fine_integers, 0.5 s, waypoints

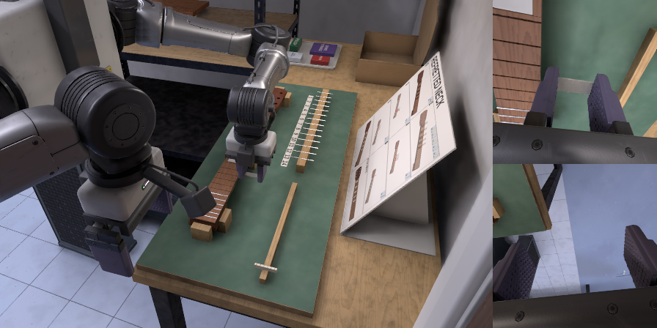R 380 -300 274, 0 0 -100, 0 -100 0, 94. L 423 64 93, 1 7 -100, 100 -2 1, 33. Base. Camera 606 -572 638, -23 75 -62, 96 29 -1
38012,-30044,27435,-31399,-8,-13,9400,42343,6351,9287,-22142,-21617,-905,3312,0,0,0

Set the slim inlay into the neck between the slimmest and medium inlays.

38017,-30050,27432,-31412,-7,-3,9400,36892,16350,8687,-22439,-21911,-42,2711,-1,-16,0
